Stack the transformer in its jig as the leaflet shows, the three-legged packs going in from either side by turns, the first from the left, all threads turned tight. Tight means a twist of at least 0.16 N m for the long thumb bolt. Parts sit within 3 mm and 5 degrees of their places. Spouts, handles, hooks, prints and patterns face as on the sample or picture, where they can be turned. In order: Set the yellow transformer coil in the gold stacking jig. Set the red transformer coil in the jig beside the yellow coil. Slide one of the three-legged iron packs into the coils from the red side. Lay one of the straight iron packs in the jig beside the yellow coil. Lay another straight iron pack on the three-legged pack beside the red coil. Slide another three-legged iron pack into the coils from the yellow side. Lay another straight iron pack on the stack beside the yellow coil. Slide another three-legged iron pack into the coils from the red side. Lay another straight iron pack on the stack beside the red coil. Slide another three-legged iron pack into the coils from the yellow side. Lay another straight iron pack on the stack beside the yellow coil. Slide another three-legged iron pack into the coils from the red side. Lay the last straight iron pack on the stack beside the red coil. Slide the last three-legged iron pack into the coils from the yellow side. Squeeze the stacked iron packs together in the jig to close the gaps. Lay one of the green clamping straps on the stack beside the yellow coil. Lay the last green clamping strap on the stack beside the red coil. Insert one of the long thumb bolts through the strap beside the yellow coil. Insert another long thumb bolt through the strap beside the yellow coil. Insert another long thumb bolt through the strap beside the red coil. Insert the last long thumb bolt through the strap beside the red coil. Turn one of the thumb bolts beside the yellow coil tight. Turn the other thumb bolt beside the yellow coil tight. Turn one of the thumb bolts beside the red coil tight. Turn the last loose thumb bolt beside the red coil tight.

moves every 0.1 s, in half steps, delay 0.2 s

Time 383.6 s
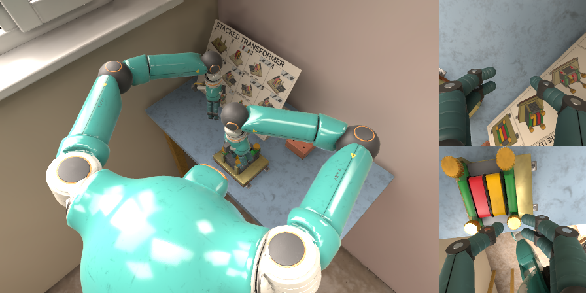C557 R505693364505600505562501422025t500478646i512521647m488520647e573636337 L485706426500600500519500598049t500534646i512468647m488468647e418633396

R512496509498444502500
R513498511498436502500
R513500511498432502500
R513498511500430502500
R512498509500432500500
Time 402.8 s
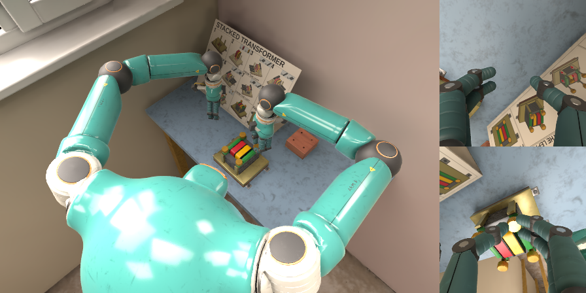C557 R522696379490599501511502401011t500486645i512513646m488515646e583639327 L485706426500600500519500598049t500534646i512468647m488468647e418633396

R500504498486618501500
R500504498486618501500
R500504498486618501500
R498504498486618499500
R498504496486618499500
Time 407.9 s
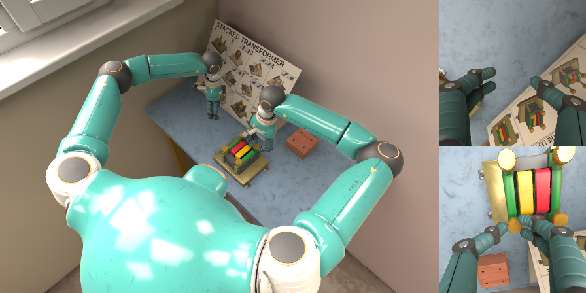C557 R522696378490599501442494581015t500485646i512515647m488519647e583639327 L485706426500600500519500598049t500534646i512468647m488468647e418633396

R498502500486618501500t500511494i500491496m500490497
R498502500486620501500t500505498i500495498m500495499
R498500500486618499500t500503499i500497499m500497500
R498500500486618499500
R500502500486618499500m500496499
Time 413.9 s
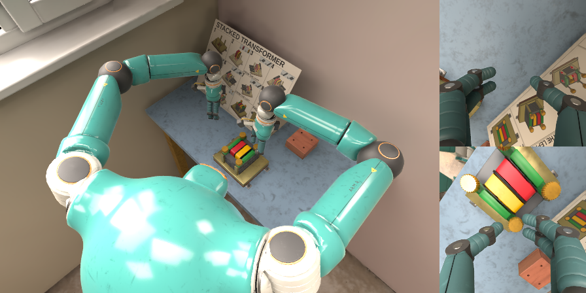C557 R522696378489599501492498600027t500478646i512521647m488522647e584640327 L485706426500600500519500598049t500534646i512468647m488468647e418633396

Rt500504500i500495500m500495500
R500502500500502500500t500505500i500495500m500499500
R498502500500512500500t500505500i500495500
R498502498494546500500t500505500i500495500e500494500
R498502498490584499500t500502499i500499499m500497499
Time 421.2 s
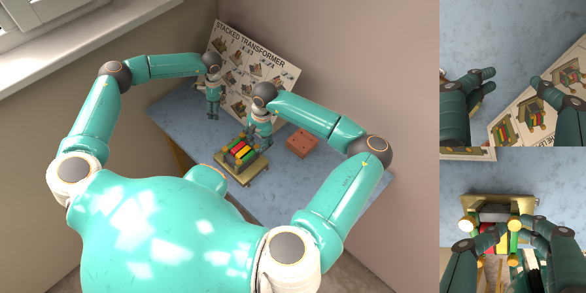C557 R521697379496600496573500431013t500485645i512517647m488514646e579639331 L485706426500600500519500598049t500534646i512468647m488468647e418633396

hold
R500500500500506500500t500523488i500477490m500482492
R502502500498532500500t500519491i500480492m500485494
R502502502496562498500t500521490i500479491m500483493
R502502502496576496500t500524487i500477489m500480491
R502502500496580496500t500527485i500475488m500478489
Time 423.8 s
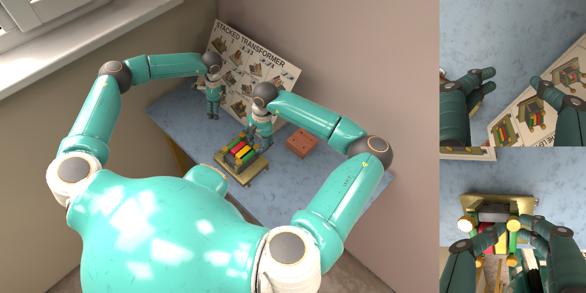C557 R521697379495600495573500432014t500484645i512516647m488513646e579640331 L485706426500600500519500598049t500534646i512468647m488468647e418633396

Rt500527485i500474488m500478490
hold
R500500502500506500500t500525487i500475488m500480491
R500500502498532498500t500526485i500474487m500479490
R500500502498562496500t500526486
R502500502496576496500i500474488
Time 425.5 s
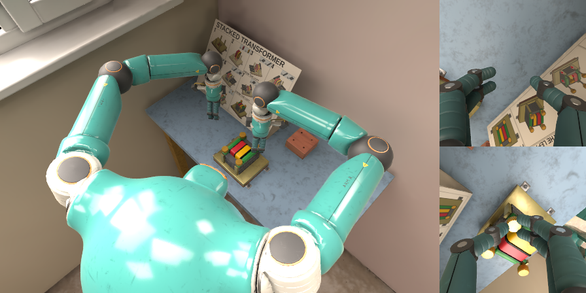C557 R522697379496600496494496400011t500486644i512514647m488514646e579640331 L485706426500600500519500598049t500534646i512468647m488468647e418633396

Rt500497500i500503500m500502500
hold
Ri500503500
Rm500500499
Ri500501499
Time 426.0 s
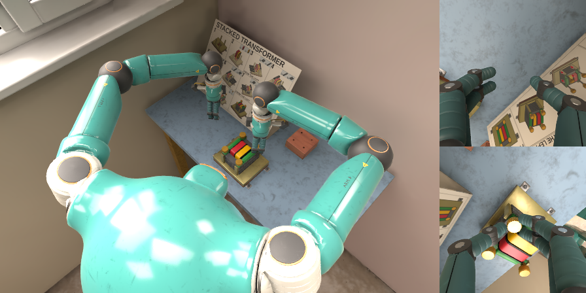C557 R521697379496600496492496400018t500482644i512517647m488517646e579640331 L485706426500600500519500598049t500534646i512468647m488468647e418633396

R500502500500494502500
R500500500500490502500
R502500500500492500500
Rm500500501
R500500500i500499500
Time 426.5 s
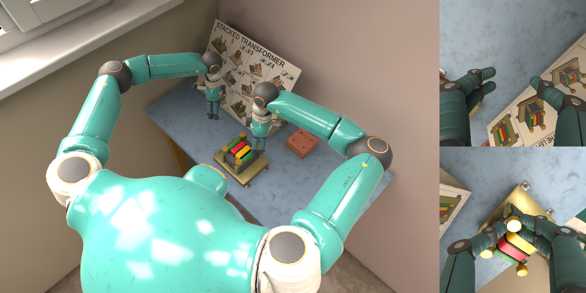C557 R521697379495600496497496400019t500482644i512518646m488517645e579640331 L485706426500600500519500598049t500534646i512468647m488468647e418633396

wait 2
R500498500500496500500
R500496500500484500500
R498498500502448502500
R498500500506412506500e500492500
R498500498506394506500t500502499
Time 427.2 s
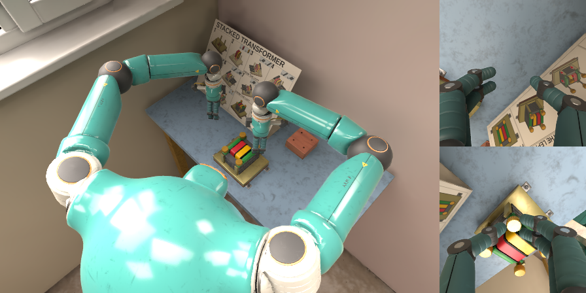C557 R521697379496600496503496400018t500482644i512518646m488517646e579640331 L485706426500600500519500598049t500534646i512468647m488468647e418633396

R498500498506396504500t500501501i500501500m500497500
R498502500504436504500m500496500
R500504502t500501501
R500502500500502500500t500503501m500501500
R500502500500506498500t500501501
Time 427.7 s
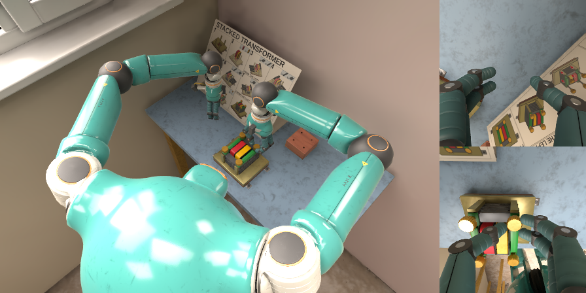C557 R521697379495600496574501433017t500483645i512519646m488515646e579639331 L485706426500600500519500598049t500534646i512468647m488468647e418633396

Rt500510496i500491497m500491497
Rt500519490i500483494m500482493
Rt500528483i500476489m500474488
Rt500523487i500481492m500480491
R500500500500506500500t500518491i500485494m500484493
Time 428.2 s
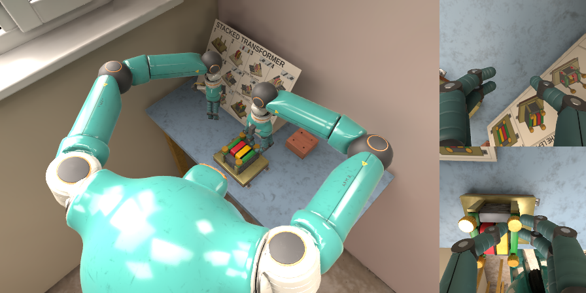C557 R521697379496600496573500431013t500486644i512517646m488514646e579639331 L485706426500600500519500598049t500534646i512468647m488468647e418633396

R502500502498534500500
R502500502496562498500
R502500502496576496500t500521489i500483493m500482492
R504500502496580496500t500524487i500481492m500480491
R502502500496580496500t500526485i500480491m500476489
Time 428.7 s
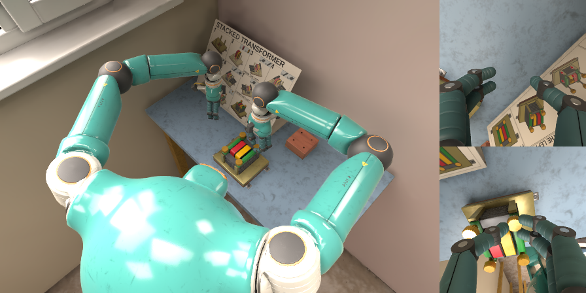C557 R521697379495600496542498409011t500486644i512516646m488514646e579639331 L485706426500600500519500598049t500534646i512468647m488468647e418633396

R500502498496576496500m500474487
R498504498496548498500t500522488i500485493m500474487
Rt500516491m500479490
R494506500498506500500
Rt500518491i500485493m500478490
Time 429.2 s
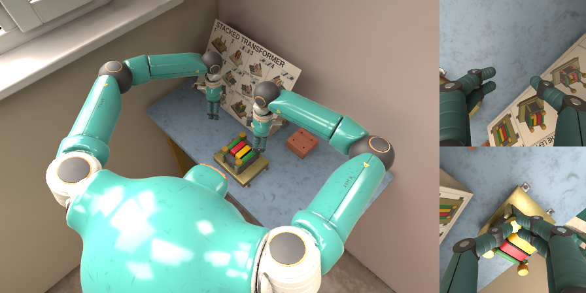C557 R522697379495600497494496400005t500492641i512512645m488514646e580639331 L485706426500600500519500598049t500534646i512468647m488468647e418633396

hold
Rt500518490i500484492
Rt500511495i500489495m500484493
Rt500498501i500499499m500496498
Rt500488504i500507501m500505500
Rt500486504i500508501m500506500
Rt500484505i500509502m500506500
R498508500t500483505m500503500
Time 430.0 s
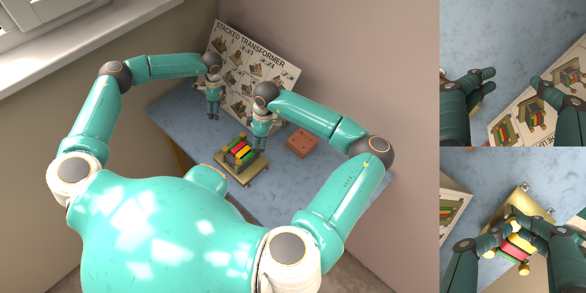C557 R522696379496600497492496400006t500491641i512513645m488516646e579639331 L485706426500600500519500598049t500534646i512468647m488468647e418633396

Rt500489503i500502501
R500500500500498500500t500499500
R498498500500494500500t500504499i500499500
R498500500500490500500t500505499
R500500500500492500500
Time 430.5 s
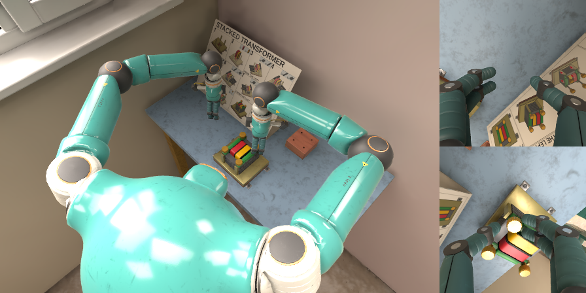C557 R521697379496600496493496400030t500474646i512521647m488520646e579639331 L485706426500600500519500598049t500534646i512468647m488468647e418633396

hold
hold
R500482500 L509494488500488500500t500495500i500504500m500504500
R504466498 L517484475500474500500t500489500i500505500m500510500
R519468489 L528474460500458500500t500495500i500505500m500505500
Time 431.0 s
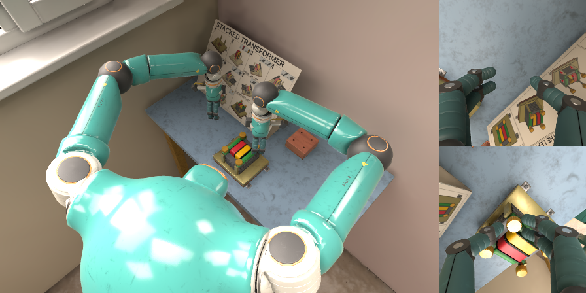C557 R521697379496600496497496400025t500478645i512521647m488520646e579639331 L485706426500600500518500598049t500534646i512468647m488468647e418633396

R533486480500500498500 L537468446500446500500t500494500i500505500m500505500e516472499
R548510473502500498500 L544462438500440500500t500497500i500505500m500504500
R558532469504500498500 L544462436500436500500t500497499i500502499m500502499
R566548464504500496500 L544462434500434500500t500490497i500507498m500507498
R568554462502500496500 L542464438500436500500t500497500i500502500m500502500
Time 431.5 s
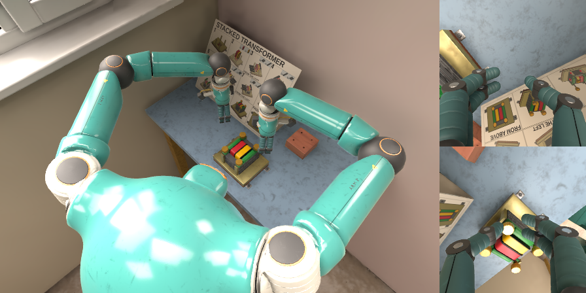C557 R528693376497600497497497400025t500478645i512521647m488520646e585636326 L493699415501600501478500598033t500525646i512474647m488475647e422627395

R560550465502500496500 L537472448498446500500t500493498i500505499m500505499
R550540473502500496500 L530482458498454500500t500504501i500499501m500498501
R527522486 L526492463500462500500t500504501
R508506494 L522500467500466500500
L520508471498470500500
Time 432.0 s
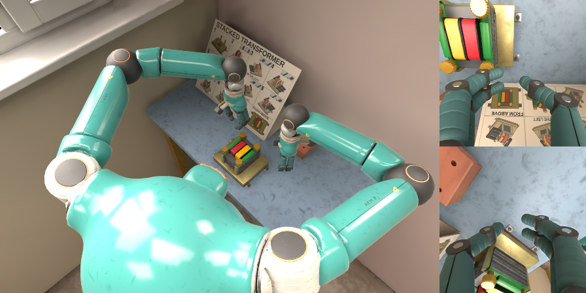C557 R546706366500600500497500400025t500478645i512521647m488520646e595641311 L504690398501600501429500570023t500520644i512479646m488480646e431621394

L517512475498474500500
L511508485500484500500
L504502494
hold
hold
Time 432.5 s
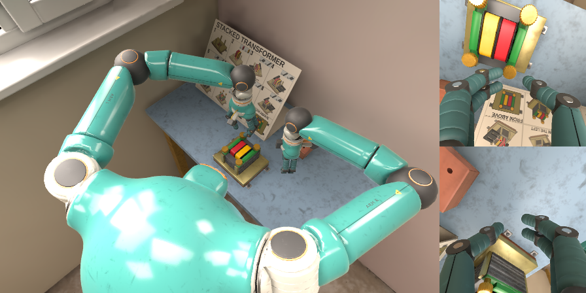C557 R546706366500600500497500400025t500478645i512521647m488520646e595641310 L509692392500600500415500553028t500523645i512478646m488478646e435622393

L500508500494492502500t500498500i500502500m500502500
L500514500488484503500t500496499
L500516500486482503500t500498500
L500516500486484501500t500496499i500503499m500503499
L498518498t500501500i500501500m500501500
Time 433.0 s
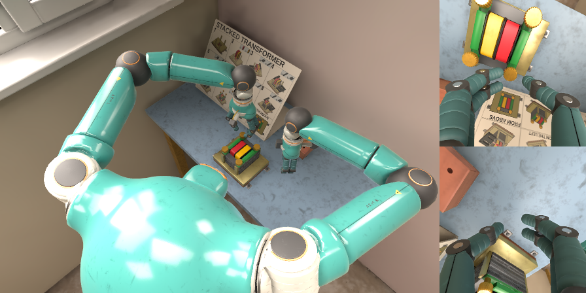C557 R546706366500600500497500400025t500478645i512521647m488520646e595641311 L509694391499600494411502546024t500521645i512479646m488479646e436624393

L500516500t500497500i500503500m500503500
L500508500t500497501i500504501m500503501
L500504500500504500500m500504500
L500502500500506500500t500496500i500505500m500504500
L500502502500504500500t500495500i500500499m500499500
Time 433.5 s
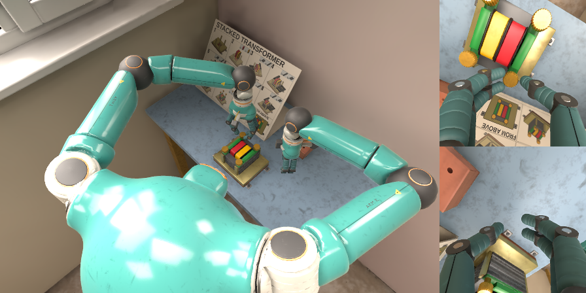C557 R546706366500600500497500400025t500478645i512521647m488520646e595641311 L509697391499599489409504541019t500518645i512482646m488482646e436627393

Lt500496499i500503499m500502500
L498500500500502500500t500491496i500508497m500507497
L500500500t500487494i500513496m500512496
Lt500486493i500514495m500513495
L500500500500508498500
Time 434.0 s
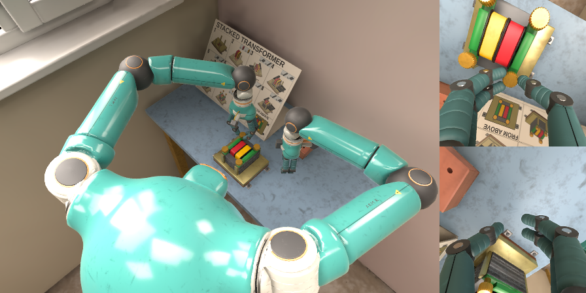C557 R546706366500600500497500400025t500478645i512521647m488520646e595641311 L509697391499599489410504544014t500515645i512483647m488483646e436627393

L500500502498548494500
L500500502499590490500
L502500502499608488500t500487494
L502500500499614488500
L502500500499616486500
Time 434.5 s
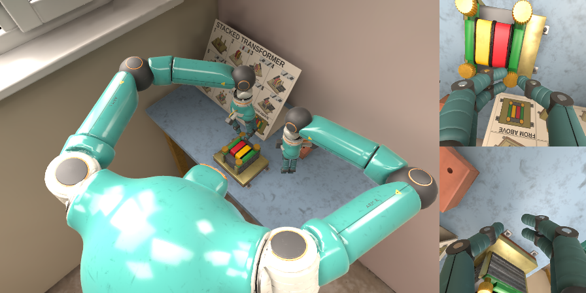C557 R546706366500600500497500400025t500478645i512521647m488520646e595641311 L509697392499599489439508579013t500514645i512484646m488484646e436629393

L502500500499614486500
L502500498499614486500
L502498498499614488500
L500498498499614488500
L500500498499614486500
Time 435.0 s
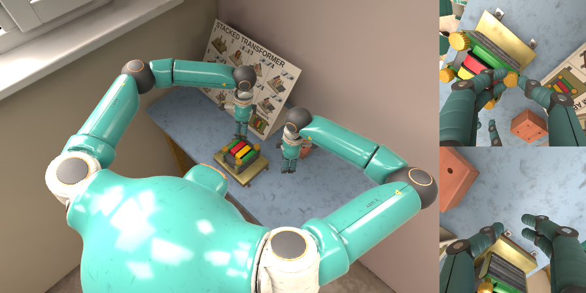C557 R546706366500600500497500400025t500478645i512521647m488520646e595641311 L510697392499599489541510591013t500514645i512485646m488484646e436631393

L500500496499614486500
L500498496499614488500
L498498496499616488500i500510497
R500500500 L498498496499616486500
L498498498497614486500
